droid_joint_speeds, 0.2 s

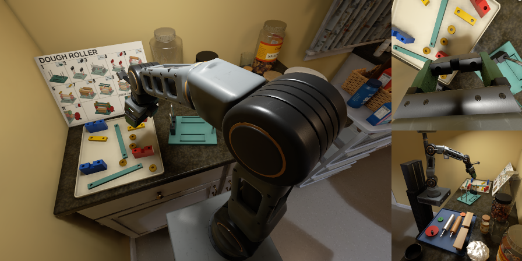R joints -23 1 112 11 43 -24, 457 192 187, 32 27 -91, 64 -77 0, 76. Torso joints 520. Base. Camera 12 142 602, 59 -20 -78, -32 -95 0

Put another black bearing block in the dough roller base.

[0.70, -0.20, 0.16, 0.55, 0.32, -1.43, 0.30, 0.000, 0.000, 0.000, 0.00]
